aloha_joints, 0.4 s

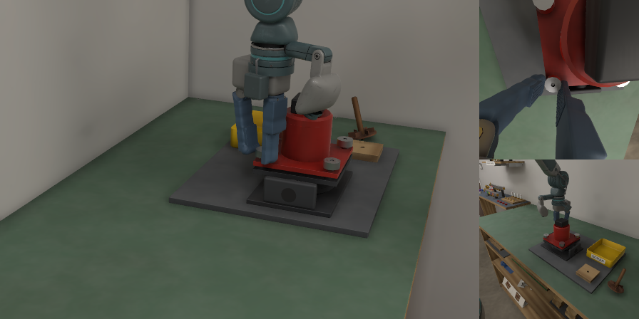R joints -17 45 91 0 44 -68, 607 181 88, -1 0 -100, -100 8 1, 25. Torso joints 256. Camera 40 1086 488, 53 -77 -36, -82 -58 4
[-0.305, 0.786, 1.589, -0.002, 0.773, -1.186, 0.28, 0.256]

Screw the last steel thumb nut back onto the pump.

[-0.307, 0.806, 1.548, -0.003, 0.783, -0.328, 0.00, 0.256]
